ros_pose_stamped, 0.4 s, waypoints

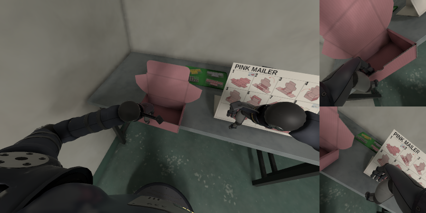R 482 -192 142, 0 10 -99, 100 0 0, 46, tips 14 16 124, 21 77 125, 3 78 125, -12 78 122, -27 80 109. L 434 169 63, 1 0 -100, -100 5 -1, 11, tips 16 -33 125, 21 -58 126, 4 -59 126, -13 -59 122, -28 -62 110. Base. Head 16 51. Camera 123 22 585, 60 18 -78, 28 -96 0
right_pose: {position: {x: 0.4816, y: -0.1916, z: 0.1422}, orientation: {x: -0.706, y: -0.706, z: -0.038, w: 0.035}}
right_gripper: {position: 0.0464}
right_thumb: {thumb_x: 0.0144, thumb_y: 0.0160, thumb_z: 0.1242}
right_index: {index_x: 0.0212, index_y: 0.0774, index_z: 0.1254}
right_middle: {middle_x: 0.0035, middle_y: 0.0776, middle_z: 0.1250}
right_ring: {ring_x: -0.0122, ring_y: 0.0780, ring_z: 0.1219}
right_little: {little_x: -0.0273, little_y: 0.0803, little_z: 0.1094}
left_pose: {position: {x: 0.4339, y: 0.1688, z: 0.0628}, orientation: {x: -0.689, y: 0.725, z: -0.001, w: 0.003}}
left_gripper: {position: 0.0111}
left_thumb: {thumb_x: 0.0155, thumb_y: -0.0328, thumb_z: 0.1246}
left_index: {index_x: 0.0208, index_y: -0.0585, index_z: 0.1258}
left_middle: {middle_x: 0.0040, middle_y: -0.0594, middle_z: 0.1256}
left_ring: {ring_x: -0.0127, ring_y: -0.0586, ring_z: 0.1221}
left_little: {little_x: -0.0276, little_y: -0.0616, little_z: 0.1095}
base: {forward: 0.0000, left: 0.0000, turn_left: 0.000}
head: {pan: 0.287, tilt: 0.889}

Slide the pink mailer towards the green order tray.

right_pose: {position: {x: 0.4816, y: -0.1917, z: 0.1422}, orientation: {x: -0.706, y: -0.706, z: -0.038, w: 0.035}}
right_thumb: {thumb_x: 0.0146, thumb_y: 0.0158, thumb_z: 0.1242}
right_index: {index_x: 0.0213, index_y: 0.0769, index_z: 0.1254}
right_middle: {middle_x: 0.0035, middle_y: 0.0768, middle_z: 0.1250}
right_ring: {ring_x: -0.0122, ring_y: 0.0784, ring_z: 0.1220}
right_little: {little_x: -0.0273, little_y: 0.0809, little_z: 0.1094}
left_pose: {position: {x: 0.4345, y: 0.1689, z: 0.0627}, orientation: {x: -0.689, y: 0.725, z: -0.001, w: 0.003}}
left_gripper: {position: 0.0000}
left_thumb: {thumb_x: 0.0151, thumb_y: -0.0414, thumb_z: 0.1247}
left_index: {index_x: 0.0208, index_y: -0.0508, index_z: 0.1259}
left_middle: {middle_x: 0.0040, middle_y: -0.0505, middle_z: 0.1257}
left_ring: {ring_x: -0.0127, ring_y: -0.0512, ring_z: 0.1217}
left_little: {little_x: -0.0276, little_y: -0.0527, little_z: 0.1096}
head: {pan: 0.286, tilt: 0.889}
